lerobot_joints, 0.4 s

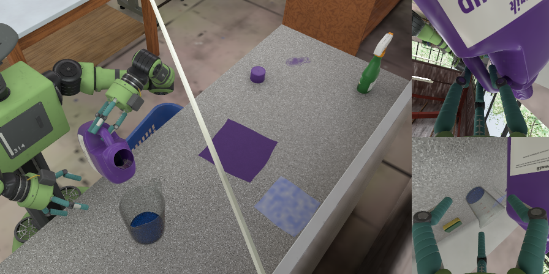R joints 111 56 -87 130 -83 56 -134, 431 -55 143, 39 60 -70, -62 74 28, 102. L joints 67 50 -22 117 122 -76 33, 384 85 260, 7 -92 -37, 66 32 -68, 35. Torso joints 633. Camera 1033 -273 1070, -40 50 -77, 78 63 1
{"right_j1.pos": 111.3, "right_j2.pos": 56.5, "right_j3.pos": -86.6, "right_j4.pos": 129.9, "right_j5.pos": -83.4, "right_j6.pos": 55.6, "right_j7.pos": -134.2, "right_grip.pos": 100, "left_j1.pos": 66.9, "left_j2.pos": 49.6, "left_j3.pos": -21.5, "left_j4.pos": 117.4, "left_j5.pos": 122.0, "left_j6.pos": -75.8, "left_j7.pos": 33.2, "left_grip.pos": 34, "t1.pos": 633.4}

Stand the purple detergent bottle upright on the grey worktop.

{"right_j1.pos": 111.3, "right_j2.pos": 56.5, "right_j3.pos": -86.6, "right_j4.pos": 130.0, "right_j5.pos": -83.5, "right_j6.pos": 55.6, "right_j7.pos": -134.1, "right_grip.pos": 100, "left_j1.pos": 47.6, "left_j2.pos": 55.6, "left_j3.pos": -3.1, "left_j4.pos": 132.9, "left_j5.pos": 120.2, "left_j6.pos": -65.0, "left_j7.pos": 17.1, "left_grip.pos": 0, "t1.pos": 633.5}
